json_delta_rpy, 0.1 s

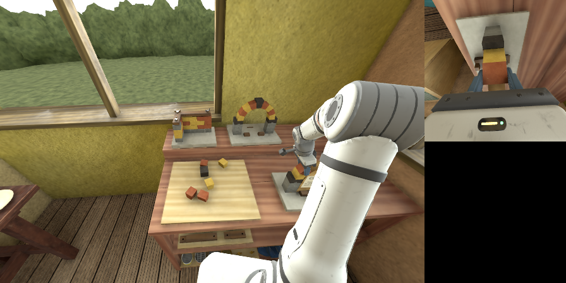R 537 -212 196, 6 -35 -94, 99 16 0, 48. Base. Head 8 39. Camera 8 161 753, 77 10 -63, 13 -99 0

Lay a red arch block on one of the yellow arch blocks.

{"arm": {"position": {"x": -0.1, "y": -0.5, "z": 0.2}, "grip": 0.36}}
